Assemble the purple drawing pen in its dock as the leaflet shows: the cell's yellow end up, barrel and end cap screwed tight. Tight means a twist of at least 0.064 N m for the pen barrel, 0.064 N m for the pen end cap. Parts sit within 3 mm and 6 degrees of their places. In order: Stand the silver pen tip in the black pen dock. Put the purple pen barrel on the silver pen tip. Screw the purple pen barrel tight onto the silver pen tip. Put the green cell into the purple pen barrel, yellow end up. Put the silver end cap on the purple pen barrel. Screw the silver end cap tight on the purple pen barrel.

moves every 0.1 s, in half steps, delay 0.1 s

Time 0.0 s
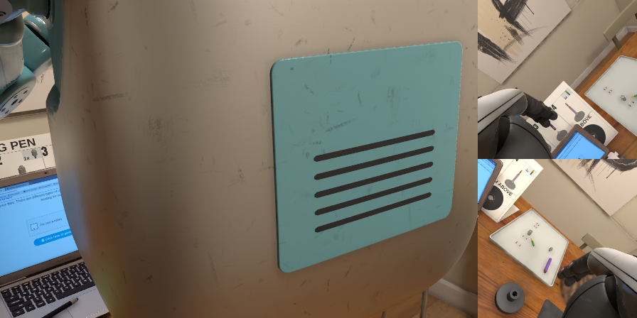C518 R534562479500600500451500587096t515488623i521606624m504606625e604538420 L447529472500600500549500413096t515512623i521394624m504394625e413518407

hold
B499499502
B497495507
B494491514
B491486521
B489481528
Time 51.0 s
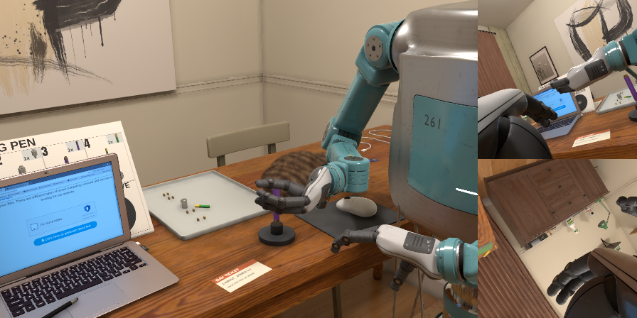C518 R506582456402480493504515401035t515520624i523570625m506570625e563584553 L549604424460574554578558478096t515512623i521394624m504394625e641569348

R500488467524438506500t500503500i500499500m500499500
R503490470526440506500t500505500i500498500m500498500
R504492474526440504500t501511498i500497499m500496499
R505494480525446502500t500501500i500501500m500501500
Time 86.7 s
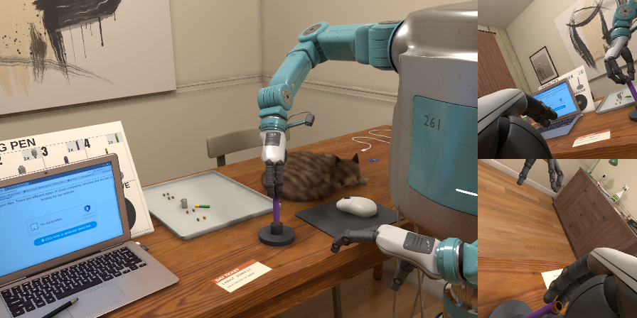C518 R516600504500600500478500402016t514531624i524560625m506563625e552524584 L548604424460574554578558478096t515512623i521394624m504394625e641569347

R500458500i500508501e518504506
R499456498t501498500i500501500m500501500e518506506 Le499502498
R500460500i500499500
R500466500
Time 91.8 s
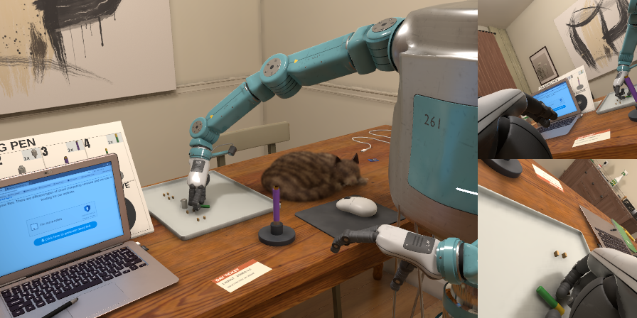C518 R464632551492600502481500402009t517530606i518564608m506544574e524543559 L548604424460574554578558478096t515512623i521394624m504394625e641569348

R500502500
R500502500500500500500t500502500i500498500
Rt500504500i500496500
hold
Rt500504500i500495500
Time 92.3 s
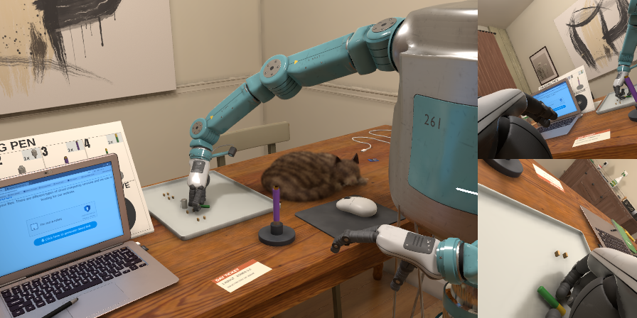C518 R464632551491600501481500402007t517532606i518563608m506544574e524543559 L549604424460574554578558478096t515512623i521394624m504394625e641569348

Ri500495500
hold
Rt500502500i500495500
Ri500495500
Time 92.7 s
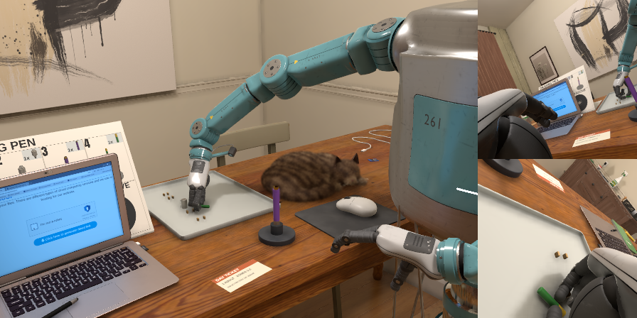C518 R464632550492600502481500402000t517535606i518558608m506544574e524543559 L549604424460574554578558478096t515512623i521394624m504394625e641569348

Rt501502500i501495500
Rt500499499i500499499
Rt501503497i501496497m500500498
Rt501506496i501493495m500500497
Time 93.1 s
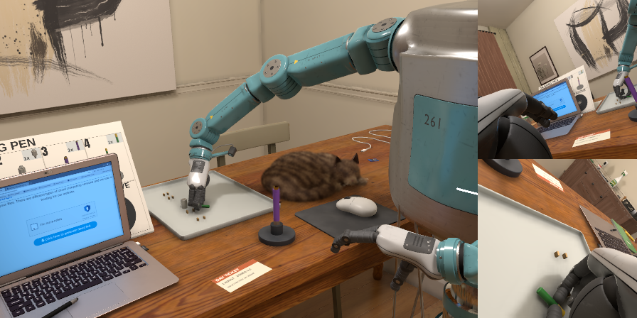C518 R464632551491600502481500402000t518536606i519555608m506544574e524543559 L549604424460574554578558478096t515512623i521394624m504394625e641569348

Rt501508496m500500497
R500496500t501508496i502492496m500500497
R500492500t501509496m500500497
R500486500m500500497
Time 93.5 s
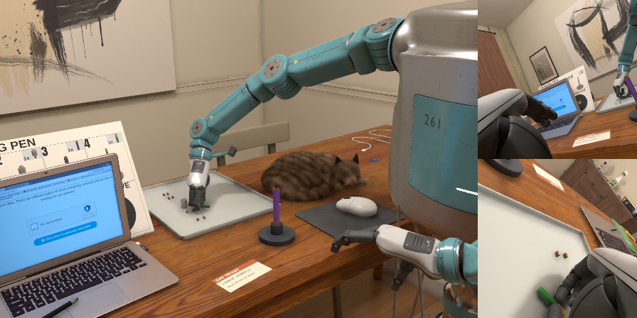C518 R464632551492600502481500402000t518536605i519554607m507544571e524543559 L548604424460574554578558478096t515512623i521394624m504394625e641569348

R499480498i500492496m500500497
R499476498
R500476500m500500497
hold
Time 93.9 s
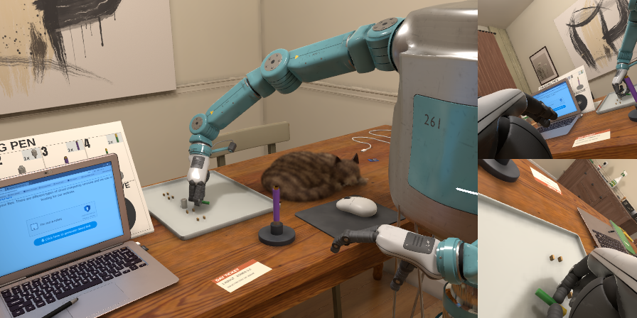C518 R464628551492600502481500402000t518537605i519554608m507544568e525539562 L548604424460574554578558478096t515512623i521394624m504394625e641569348

R500496500i502492495m500500497
hold
hold
R502484499m500501498
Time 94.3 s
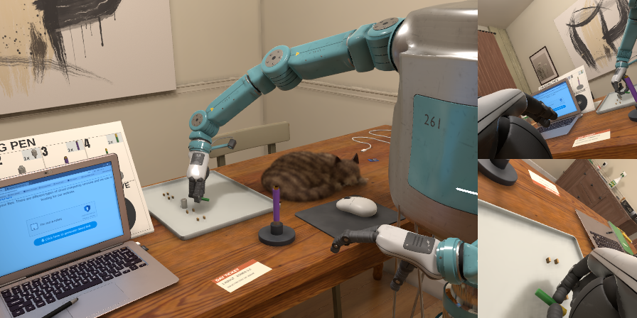C518 R464626551492600502481500402000t518537605i520554608m507544564e525538563 L548604424460574554578558478096t515512623i521394624m504394625e641569348

R505468497497496503500
R515460488490486511500
R529462476484476517500
R543462466477468525500
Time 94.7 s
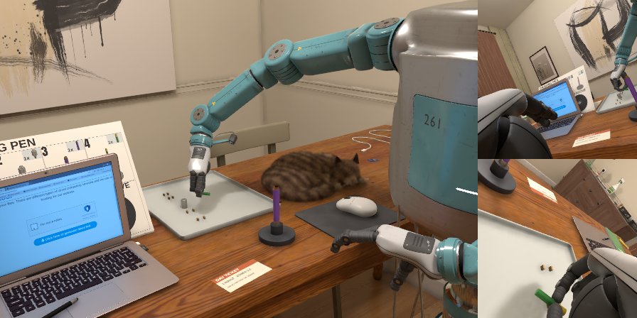C518 R465621549488599498486497401000t518537605i520554608m507545563e528534567 L548604424460574554578558478096t515512623i521394624m504394625e641569348

R551460460471462530500
R555462459469458531500
R555464457469456531500
R552466455467456531500
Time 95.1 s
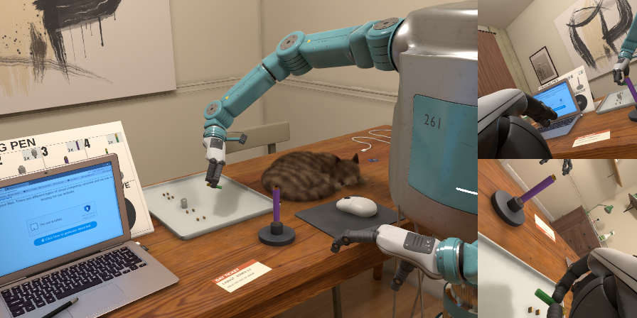C518 R475612541472593475515478403000t518537605i520554608m507545563e537530575 L549604424460574554578558478096t515512623i521394624m504394625e641569348

R553468457467456531500
R551468458469456531500
R549468456469456533500
R550470456469456533500
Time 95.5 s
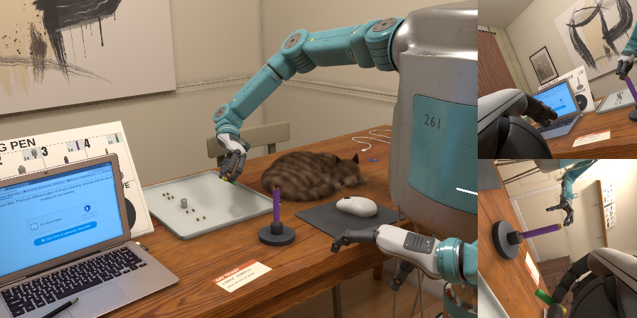C518 R486605530465576445550465421000t518537605i520554608m507545563e540529577 L548604424460574554578558478096t515512623i521394624m504394625e641569348

R550470456469458531500
R548470454469458531500
R546470455469456533500
R546470455469456533500
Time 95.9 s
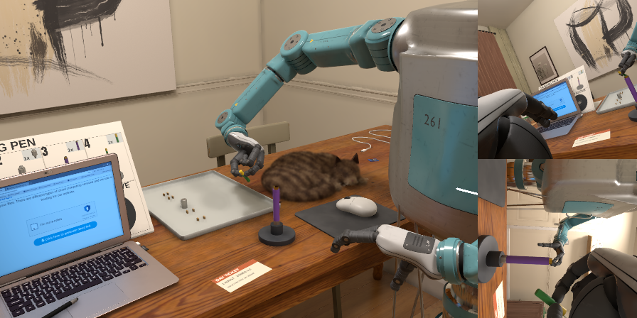C518 R497597520471552420579466449000t518537605i520554608m507545563e539530577 L549604424460574554578558478096t515512623i521394624m504394625e641569348

R548472452469456531500
R546472453469456531500e475504482
R544474453471458530500e475502482
R537480459474464527500e481506484
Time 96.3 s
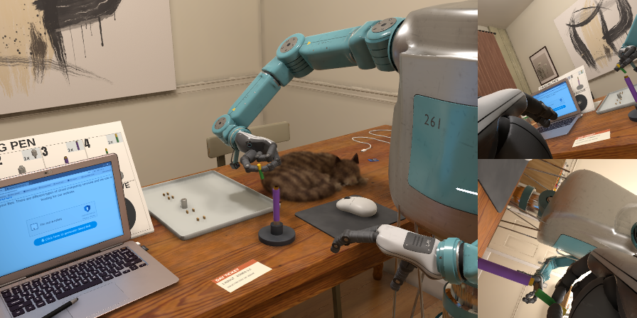C518 R508590509490527404597480485000t518537605i520554608m507545563e536531574 L549604424460574554578558478096t515512623i521394624m504394625e641569348

R533488467479470522500
R523500475486478516500
R514512484490486511500
R506518492495492505500
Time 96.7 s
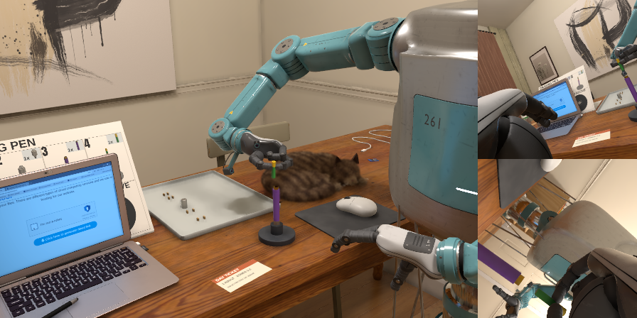C518 R515586502509511401600496509000t518537605i520554608m507545563e532533571 L549604424460574554578558478096t515512623i521394624m504394625e641569348

R501518498
hold
R500504500
Rt502507496i500491494
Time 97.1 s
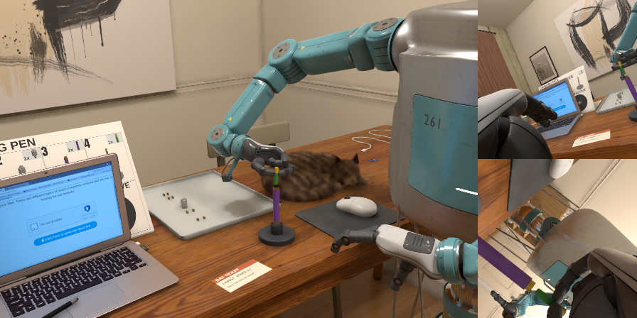C518 R516590501513509401599499513000t518537605i520554608m507545563e530534569 L548604424460574554578558478096t515512623i521394624m504394625e641569348

hold
R500500500499500498500
R498500501497500495500
R499502502491500490500
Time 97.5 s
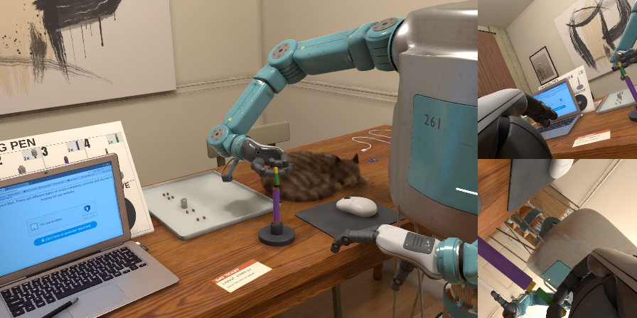C518 R516590501513509401599498512000t519537605i519554608m507545563e530535569 L548604424460574554578558478096t515512623i521394624m504394625e641569348

R499502502491500490500
R498502501494500493500
R500504500
R500508500
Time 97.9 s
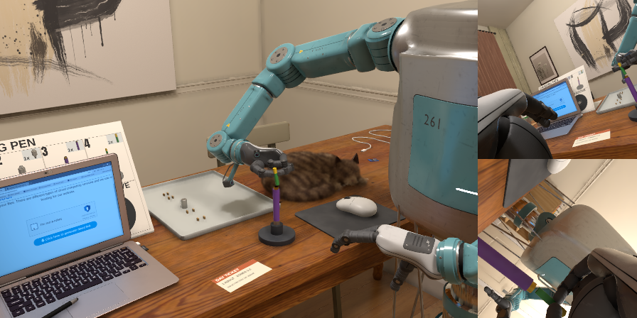C518 R516590501513503401599493513000t519537605i519554608m507545563e529537567 L548604424460574554578558478096t515512623i521394624m504394625e641569348

R500508500
R500506500
R500508500
R500512500
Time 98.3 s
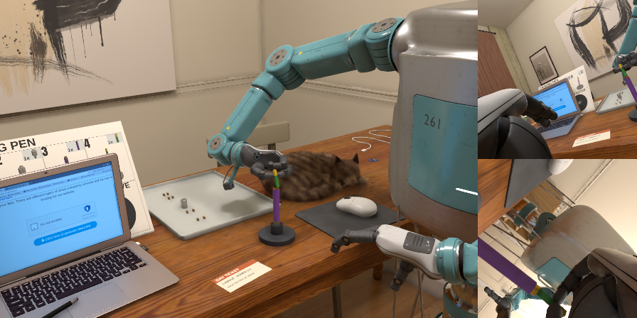C518 R516591501513503401599493513000t519537605i519554608m507545563e528538566 L548604424460574554578558478096t515512623i521394624m504394625e641569348

R500500500
hold
hold
hold
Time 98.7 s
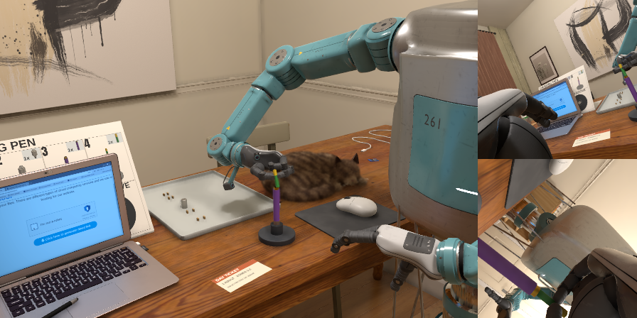C518 R516591501513503401599493513000t519537605i519554607m507545563e528538566 L548604424460574554578558478096t515512623i521394624m504394625e641569348

hold
hold
R500496500
R500492500t500505498i501494496
R500494500506500509500t500502500i501497498
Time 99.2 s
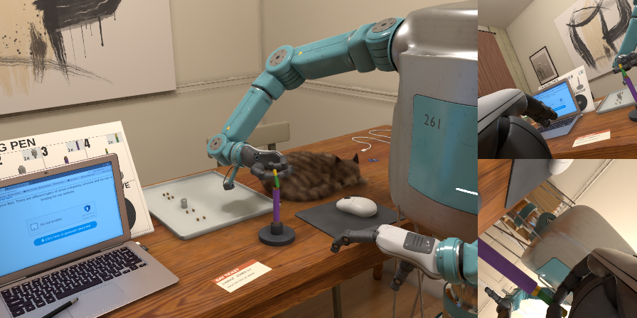C518 R516591501513503401599493513000t519537605i519554607m507545563e528538566 L548604424460574554578558478096t515512623i521394624m504394625e641569348

R500498500514500515500
R500498500517500518500
R502498499517500518500t500503499
R502498499514500515500
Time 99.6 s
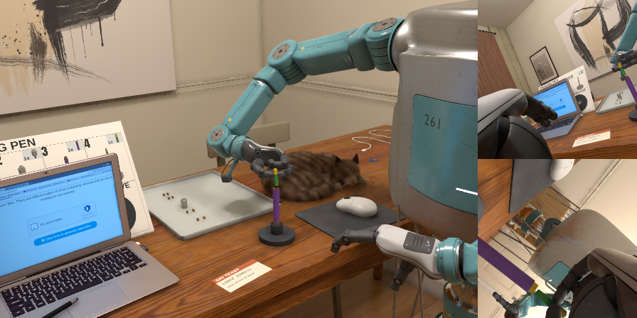C518 R516591501512512401599500512000t518536606i519554608m507545563e531534569 L548604424460574554578558478096t515512623i521394624m504394625e641569348

R500500500509500510500
hold
hold
hold
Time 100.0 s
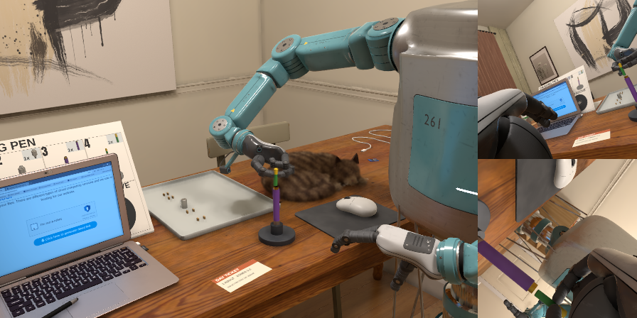C518 R516591501511520403599508513000t518536606i519554608m507545563e533532571 L548604424460574554578558478096t515512623i521394624m504394625e641569348

R500500500499500496500
R501502502496500493500
R501504502496500493500
R501502502
R500500500499500498500
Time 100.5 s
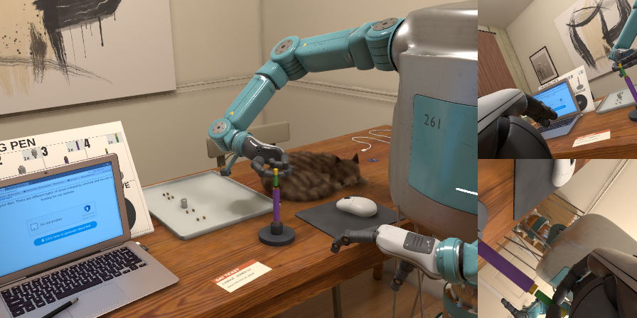C518 R516591501512518402599504513000t518536606i519554608m507545563e532533571 L548604424460574554578558478096t515512623i521394624m504394625e641569348

R500500500
hold
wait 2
R500502500
R500504500
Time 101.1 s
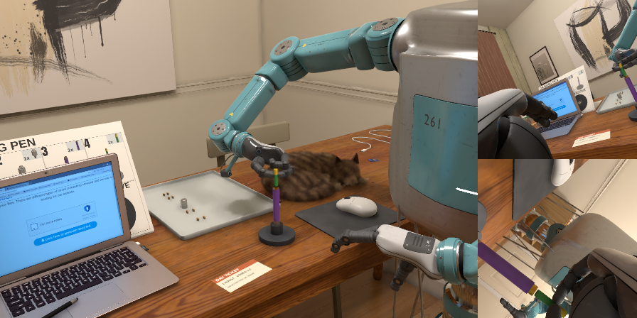C518 R516591501512517402599503513000t518536606i519554608m507545563e532533570 L548604424460574554578558478096t515512623i521394624m504394625e641569348

R500506500
R500506500
R500508500
R500508500
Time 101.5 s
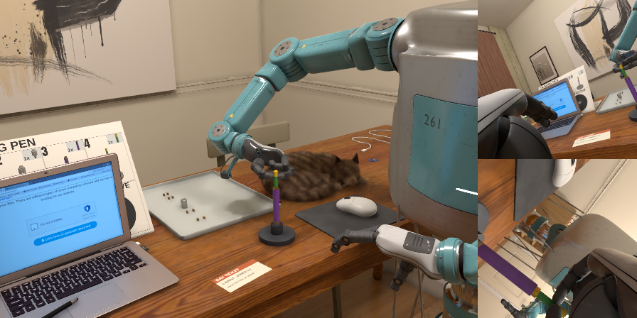C518 R516592501512517402599503513000t518536606i519554608m507545563e531533570 L548604424460574554578558478096t515512623i521394624m504394625e641569348

R500510500
R500512500
R500512500
R500508500
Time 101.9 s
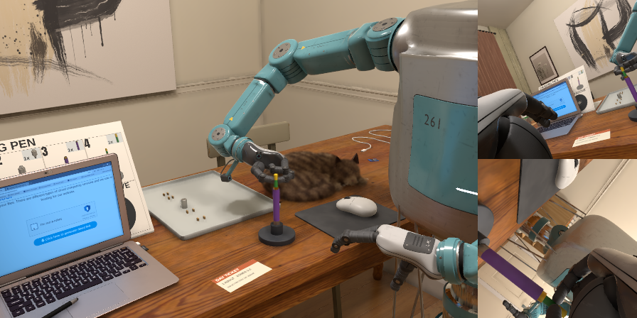C518 R516595501512517402599503513000t518536606i519554608m507545563e531535569 L548604424460574554578558478096t515512623i521394624m504394625e641569348

hold
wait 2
Rt500502499i500498499
Rt500499500i500499500
Ri500501500
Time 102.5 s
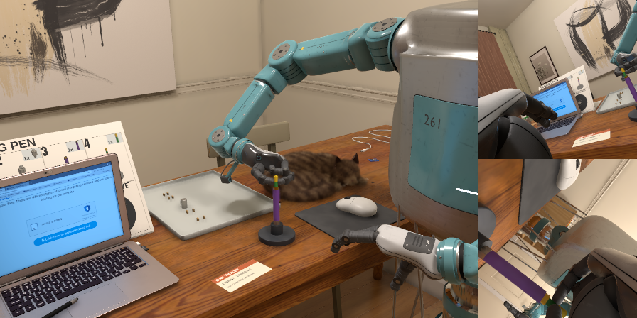C518 R516595501512517402599503513000t518536606i519554608m507545563e530535569 L548604424460574554578558478096t515512623i521394624m504394625e641569348

Rt500498500i500502500
Rt500498500i500503500
R501500502t500495500i499508500m500499503
R499496511t499491501i498511500m500499506
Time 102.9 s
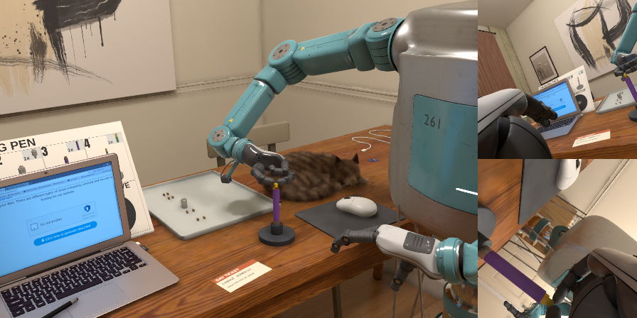C518 R516595501512517402599503513001t518534606i519556608m507545563e530535569 L548604424460574554578558478096t515512623i521394624m504394625e641569348

R497492521t499494501
R493492535503496505500t499497500m500500506
R486494543506490509500m500500506
R487498537506490509500
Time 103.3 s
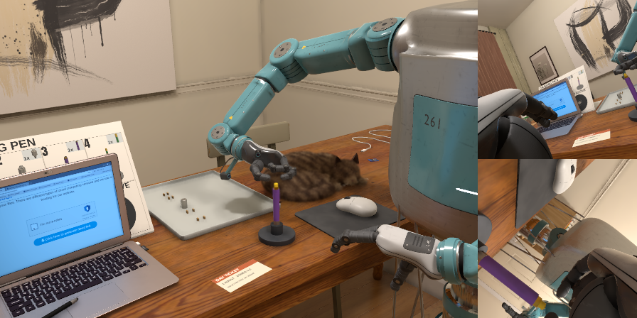C518 R515594506513518403599504514013t517527607i517566608m507544569e532534570 L548604424460574554578558478096t515512623i521394624m504394625e641569348

R490500525506492507500m500500503
R495500512503496505500
hold
R500500500
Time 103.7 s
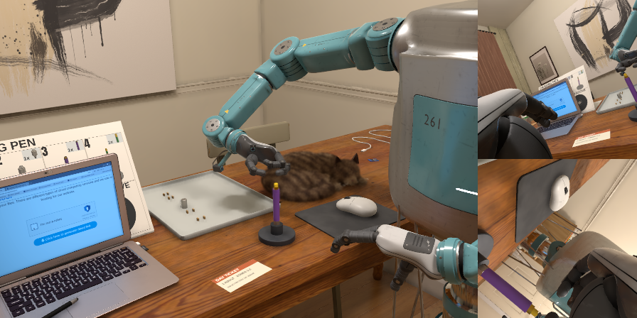C518 R513594512517523404598509519013t517527607i517567608m507544573e532533570 L548604424460574554578558478096t515512623i521394624m504394625e641569348

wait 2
Rt501497504i500504506m499500505
Rt501487514i500516515m499505523
Rt501475518i502529517m498527544
Rt499467512i506530510m499552545
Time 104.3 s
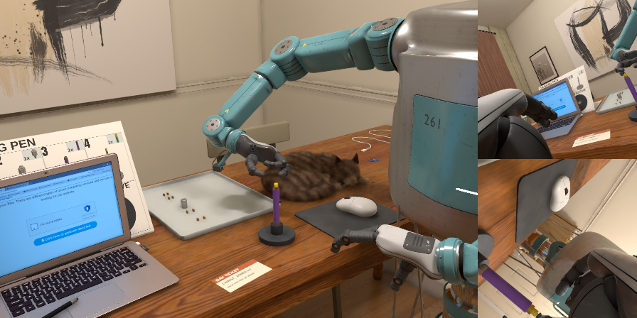C518 R513594512517523404598509519025t518520615i517577619m507544588e532533570 L548604424460574554578558478096t515512623i521394624m504394625e641569348

Rt500473504i506522502m499551529
Rt498485499i505510498m503536508
Rt498493499i502505499m502520500
hold
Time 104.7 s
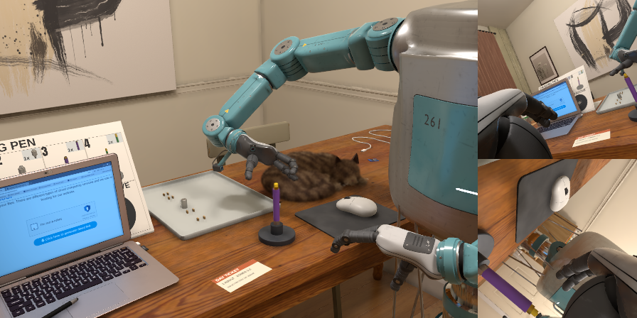C518 R513594512517523404598509519096t517490624i523604625m505598625e532533570 L548604424460574554578558478096t515512623i521394624m504394625e641569348

hold
hold
R491502504503494505500t500502501i500497501m500497500
R482502511507490511500t500507501i500492501m500491500
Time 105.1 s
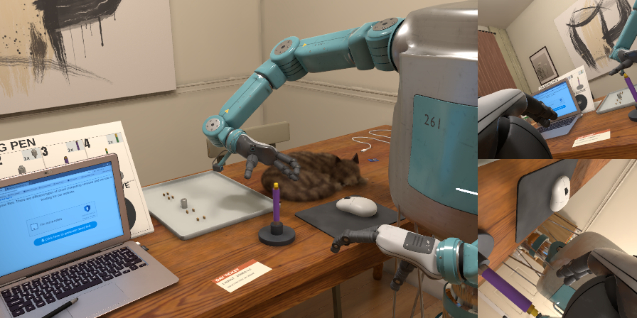C518 R513594512517523404598510520096t516488623i524606624m506606625e532533570 L548604424460574554578558478096t515512623i521394624m504394625e641569348

R470504518513484517500t500511501i500489501m500488500
R459506525517478525500t500513501i500487500m500488500
R444508531521470532500i500489500m500488500
R435508536526464537500i500488500m500488500
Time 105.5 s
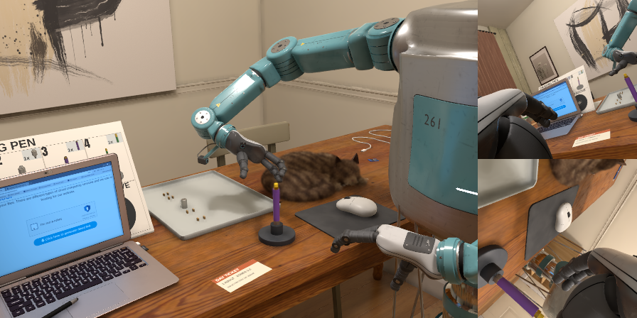C518 R506596517526536410591521535077t516501626i523592625m506593625e529533568 L549604424460574554578558478096t515512623i521394624m504394625e641569348

R433510538527460540500t499503498i500488500m500488500e467482467
R433510538528458542500t499507499i500488500m500488500
R433510538528458542500t500510500i500488500m500488500
R435510538527458540500t500511500i500490500m500489500
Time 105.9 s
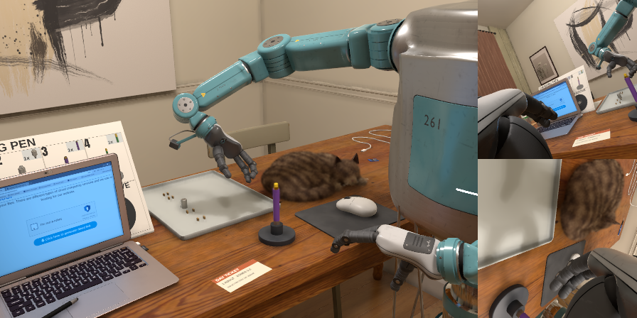C518 R492599525535561429568536564056t515507624i523578625m506579625e522530561 L548604424460574554578558478096t515512623i521394624m504394625e641569348

R437510537525458541500t500511500i500495500m500495500
R437510537525458539500t500510500i500497500m500496500
R439512537525456539500t500500499m500499500
R439512537527456539500t501505499i500495499m500495499
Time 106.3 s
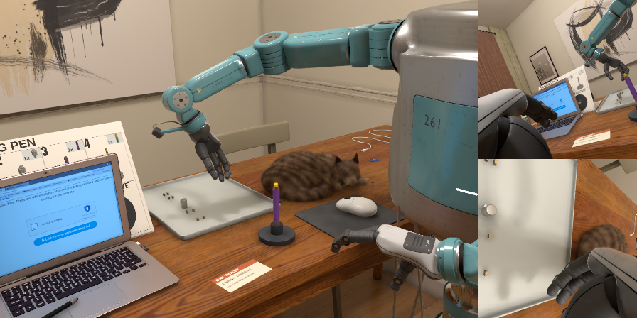C518 R479601534533581452534537586036t515520625i523570625m506570625e519527558 L549604424460574554578558478096t515512623i521394624m504394625e641569347

R441514536527456539500t500503500i500499500m500499500
R441514536527454539500
R443514536526454537500t500500501i500501500
R445514535528456534500t500507499i500497499m500497499
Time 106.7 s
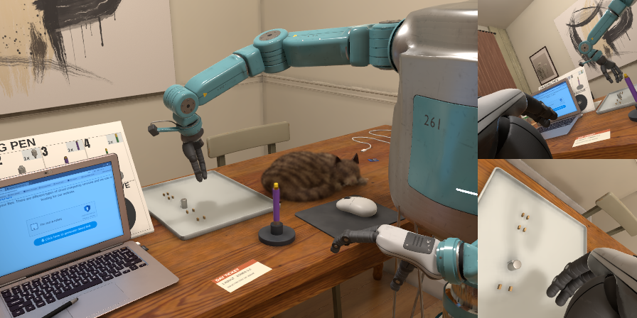C518 R466605543520596478495523597031t515522624i523569625m506569625e519526558 L548604424460574554578558478096t515512623i521394624m504394625e641569347

R452516529525460531500t500502500i500501500m500501500
R463520524519466526500
R475528517513478517500i500502501
R485532512509486510500
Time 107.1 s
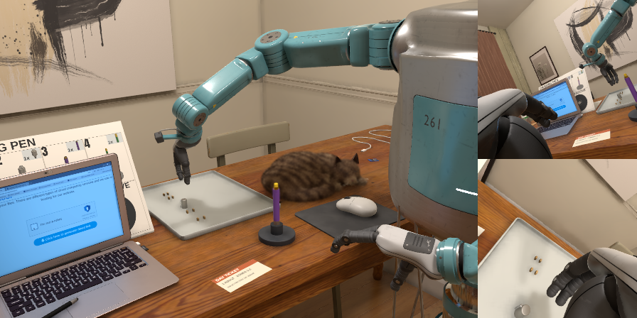C518 R456608550504600497466504594029t515525624i523569625m506569625e520527559 L548604424460574554578558478096t515512623i521394624m504394625e641569347

R491528506
R498522501501498502500
R502512499
hold
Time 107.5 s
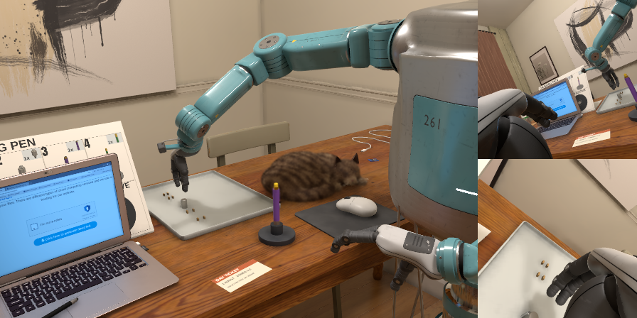C518 R454614551501600500462500593030t515524624i523569626m506569625e520529558 L548604424460574554578558478096t515512623i521394624m504394625e641569347

hold
hold
R498512501
R498526501
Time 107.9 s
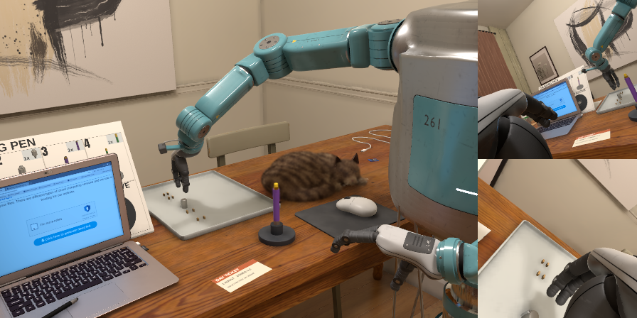C518 R454614551500600500462500593030t515524624i523569626m506569625e520529558 L548604424460574554578558478096t515512623i521394624m504394625e641569347

R498538501
R500542500501500502500
R500534500e492510484
R500524500
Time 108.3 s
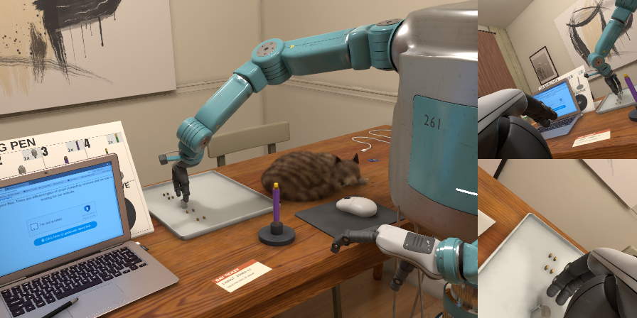C518 R454622551500600500462500593030t515524624i523569626m506569625e518533555 L548604424460574554578558478096t515512623i521394624m504394625e641569347

R500516500
R500512500
R500506500
hold
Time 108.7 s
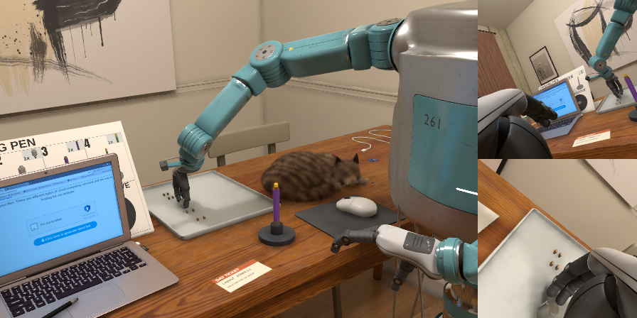C518 R454625551500600500462500593030t515524624i523569626m506569625e517534553 L548604424460574554578558478096t515512623i521394624m504394625e641569348

hold
Rt500503500i500496500m500498500
Rt500506500i500494500m500496500
Ri500494500m500496500
Rt500505500i500494500m500496500
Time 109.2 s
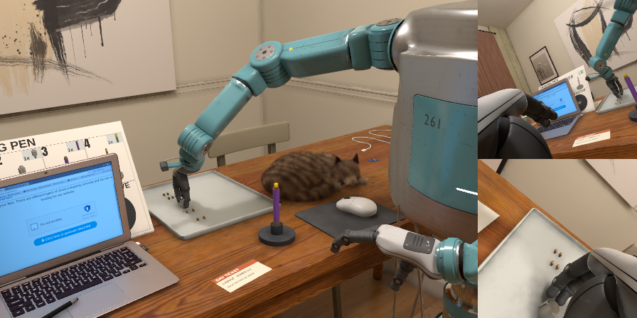C518 R454625551500600500462500593025t515527624i524566626m506568625e517534553 L548604424460574554578558478096t515512623i521394624m504394625e641569348

Rt500504500i500494500m500496500
Rt500504500i500494500m500496500
Rt500504500i500493499m500495500
Rt500505500i500493499m500495500
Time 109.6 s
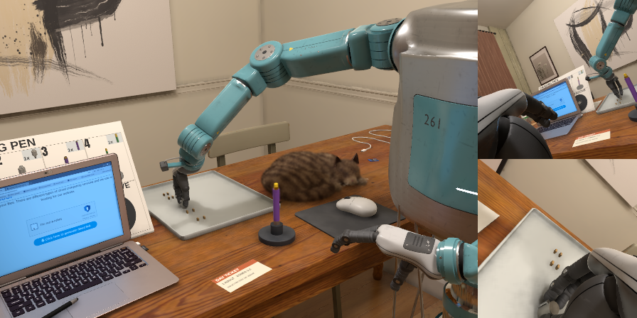C518 R454625551500600500462500593014t515532625i524559626m506563625e517534553 L548604424460574554578558478096t515512623i521394624m504394625e641569348

Rt500500499i500499499m500495500
Rt500500499m500495500
Rt500503499i499498499m501500500
Rt501508498i499495499m500500499
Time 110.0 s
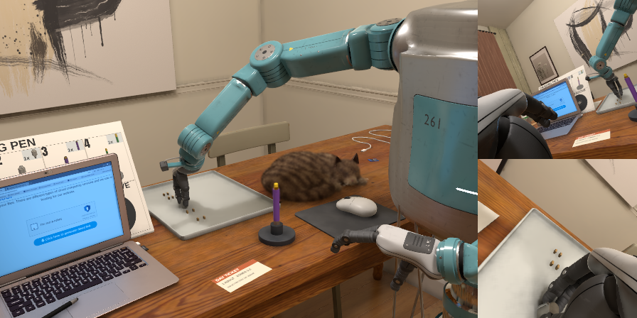C518 R454625551500600500462500593010t515532624i524557625m506558626e517534553 L548604424460574554578558478096t515512623i521394624m504394625e641569348

Rt501511498i499494499m500499499
hold
Rm500496498
R500496500
